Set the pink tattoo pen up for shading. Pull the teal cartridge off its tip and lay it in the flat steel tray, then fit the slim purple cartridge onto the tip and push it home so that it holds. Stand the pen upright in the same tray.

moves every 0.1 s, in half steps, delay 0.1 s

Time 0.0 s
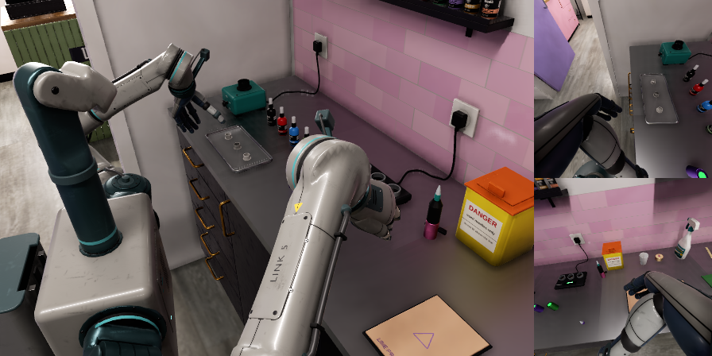C535 R533608390474575561596528507093t515490622i521603619m504605623r487605619l472601598e486600286 L459633520554584508569462438093t515510622i521397619m504395623r487394619l472398598e374623489

hold
Lm500501500
Li498500500m500515501r500508502l500502501
Li496500500m500539494r500536501l501519507
Li495500500m501557477r501558485l504543503
Lm502550466r503560464l509560482
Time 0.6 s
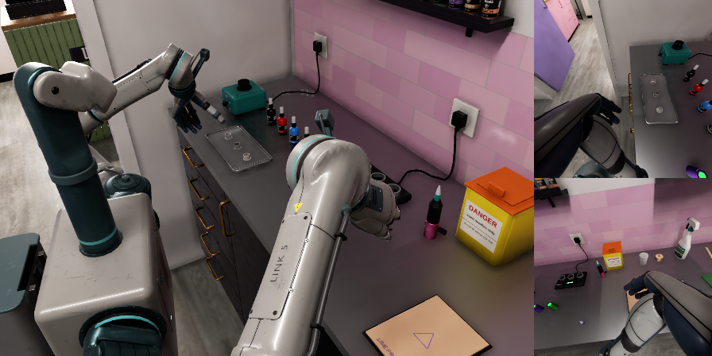C535 R533608390474575561596528507093t515490622i521603619m504605623r487605619l472601598e486600286 L459633520554584508569462438085t515510622i518397619m504423621r487418622l472410604e374623489

Lm502529471r504537462l509547467
Lm501510484r503515473l507525471
Lm501503494l502505487
Lr500501495l501501498
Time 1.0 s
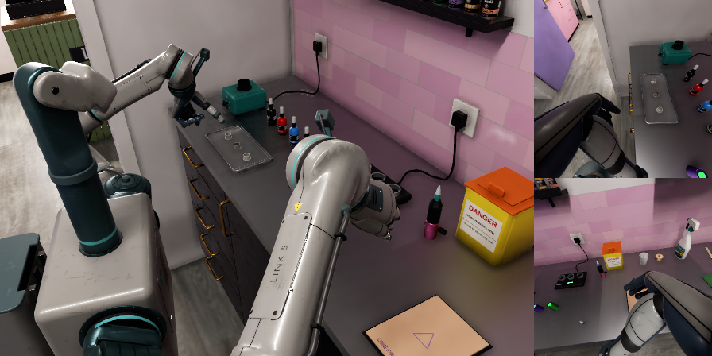C535 R533608390474575561596528507093t515490622i521603619m504605623r487605619l472601598e486600286 L459633520553584508569462438065t515510622i516397619m506463588r491468582l481467575e374623489

Ll501501497
Ri501500500r500493502l500498501 Lr500501498
Ri502500500m501500500r500464501l501481507
Rm502500500r501442485l504457503
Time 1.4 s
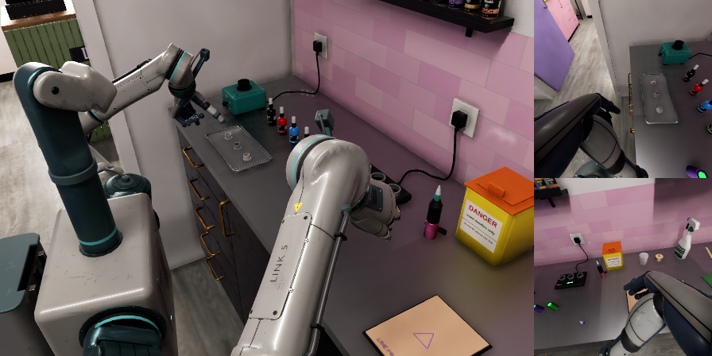C535 R533608390474575561596528507093t515490622i522603619m504605623r487601621l472600599e486600286 L459633520553584508569462438065t515510622i516397619m507464587r491469579l481468571e374623489

Rm502500500r503440464l509440482
Ri501500500r504463462l509453467
Rr503485473l507475471
Rr501498490l502495487
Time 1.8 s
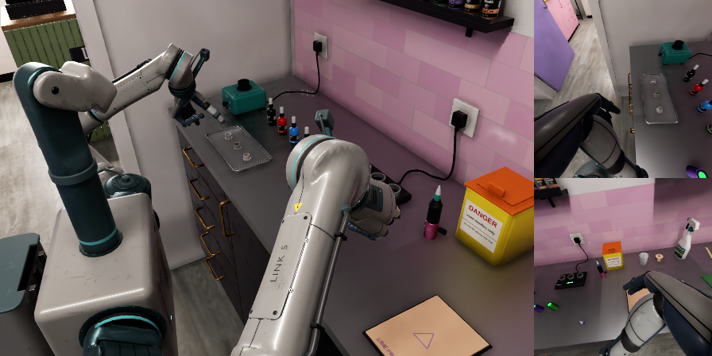C535 R533608390474575561596528507093t515490622i524603619m506605623r491534587l480536581e486600286 L459633520553584508569462438065t515510622i516397619m507464587r491469578l481468571e374623489

Rt500501500i500499500m500499500r500499494l502498494 Lt500499500i500501500
R505504503t500512500i500490503m500488500 L512500495500504500500t500488500i499511503
R514510508503502499500i500490503 L534500490503512499500t500488500
R525520517505504496500t500511500m500489500r500499499 L560500482505520499500t500489500
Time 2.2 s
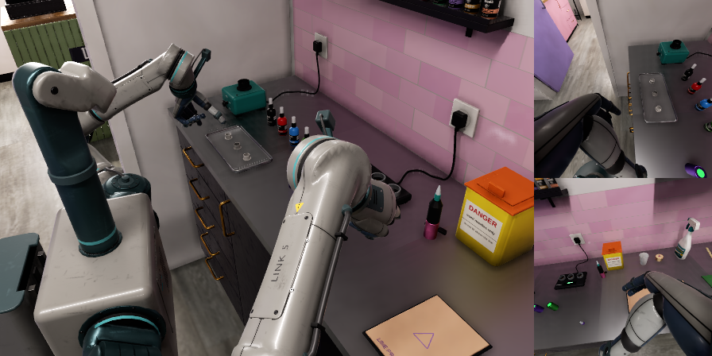C535 R533608390474575561596527507086t515497622i524598621m506598623r491532579l482532571e486600286 L460633519554584507567462436055t515503622i515403620m507464587r491469578l481468571e374623490

R535528523508504495500t500512500i500490502m500489500 L583502475508528498500t500488500i500510502
R544532528508506495500t500511500i500488501m500488500 L596502471509532496500t500489500i500511502
R549536531509508493500t500509500m500495500 L600500469509534496500t500491500i500512501
R551538532511506493500i500497500m500495500 L600500469509534496500t500494500i500513501e587526549
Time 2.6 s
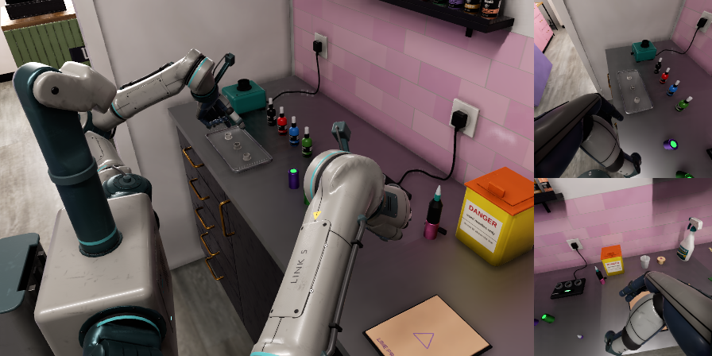C535 R542614396479573565597524505058t515511622i524584623m506584623r491531579l482532571e489601288 L479634513556583500551466421034t515489622i515416623m507464587r491469578l481468571e386624499

R551538532511506493500t500498500i500498500 L600500469509534496500t500496500i500511500e596532546
R551538532510508494500t500498500 L602500470509534496500t500496500e594530537
R551540532510508494500t500501500 L603500468509534496500t500494500
R551540532511508493500t500504500m500498500r500500499 L601500467510534494500t500492500
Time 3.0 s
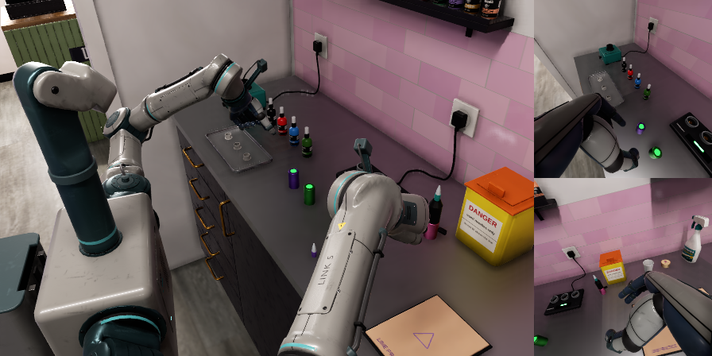C535 R553623403486569571598519502055t515511622i524581623m506581623r491531579l482532571e495603292 L501634505556582491528471409022t515483622i515428623m507464587r491469578l481468571e406630509

R551538532511508493500t500511499i500496500m500494499r500499496l501500497e514504511 L601500467510534494500t501496499i501510499m500500498r500500498l501500499e572500508
R551538532511508493500t500504499i500501500m500498499r500500499l501500500e526510527 L600498469509534496500t500499500i499500500m499500500r500500499l501500500e569494506
R551538535511508493500t500498500i500501500m500502500l500501501 L600496469508536495500t500493498i500506499m500500499r500500499l501500499e570498500
R552540533510508494500 L602502470508536495500t500498500i500495500m500500501r500500501l501499500
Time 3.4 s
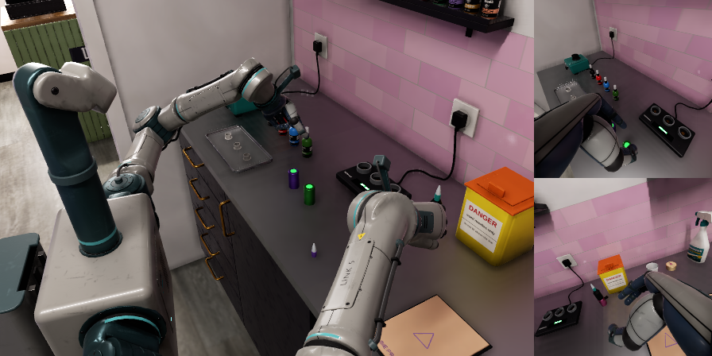C535 R564631411493563577599514498045t515519622i524580623m506578622r491531577l482532569e500604297 L524633498554582482502477403015t515478622i515432623m506464586r491469578l482468570e425631511

R552540533509508493500 L602502470510534494500i500496500
R552538533510508492500 L602500470510534494500
R551538532511508493500 L602500470508534495500l500500501
R551538532511508493500 L602500470508534495500r500500499e571514479
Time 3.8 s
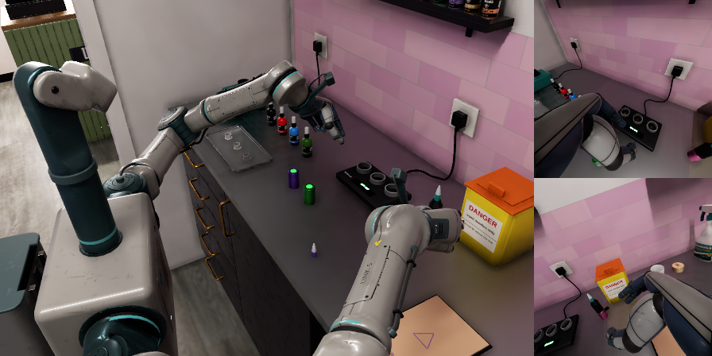C535 R576640419500558581599509493051t515514622i524581623m506581623r491532578l481533570e507607305 L546634490550582474475484404014t515476622i515429623m506464587r491469579l482467570e441631509

R550540534512510491500 L602502470509534493500
R545542534512510491500 L595504473509534493500
R540542535511510493500e526550534 L587502475509534496500
R531542537510508494500 L574506477508532495500
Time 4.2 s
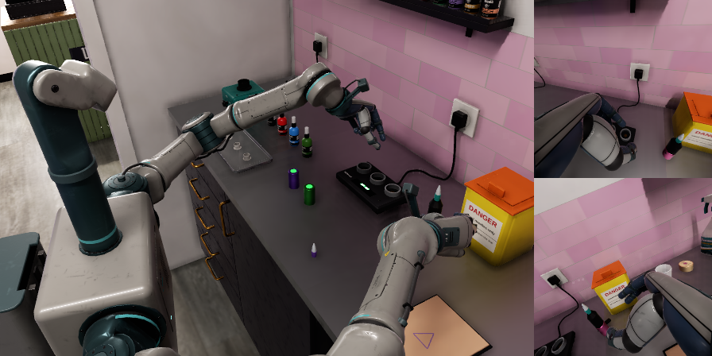C535 R587649426508551586599504488051t515514622i524581623m506581623r491532578l481533570e513613313 L567634483544583466451491413014t515476622i515429623m506464587r491469578l482468571e457633503

R527546537510506494500 L566514474508528495500
R519544535509506493500 L560530473506526494500
R511540532508506495500 L556546468505524496500
R507534527507506497500 L545548471505520496500
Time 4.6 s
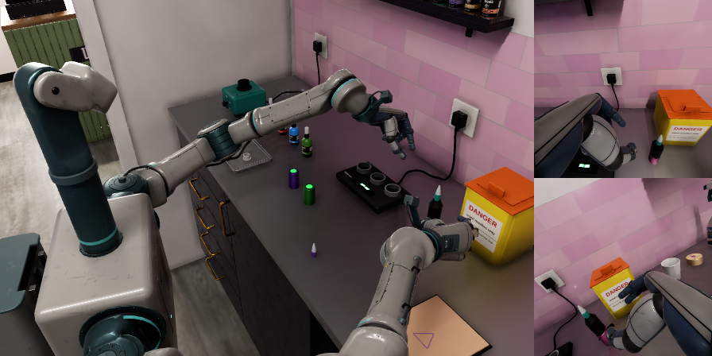C535 R592658434513545588599501484051t515514622i524581623m506581623r491532578l481533570e518624321 L582639475538584462433497426014t515476622i515429623m506464587r491469578l482468571e468634496

R506524517505504496500 L529540478505516496500
R501512510504502498500 L514526488502510497500
R500504504
hold
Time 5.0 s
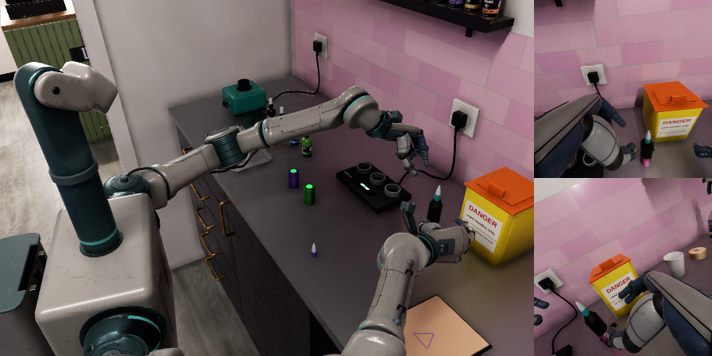C535 R593663438516542589598500482051t515514622i524581623m506581623r491532578l481533570e519631325 L588646471535585461425500434014t515476622i515429623m506464587r491469578l482468571e472638492

L499500502500500500500
L500502500
hold
R504504509 L505508496
